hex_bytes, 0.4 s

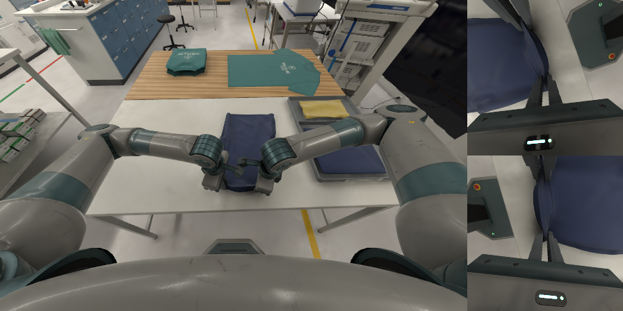R 97 578 256, -5 99 10, 26 -8 96, 11. L -41 577 266, 10 99 9, -26 12 -96, 13. Base. Head 0 54. Camera 1415, 0 82 58, 100 0 0

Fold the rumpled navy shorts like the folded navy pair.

8038097E17EF80A800E3A8097EE7DA813802802E96800800800800800
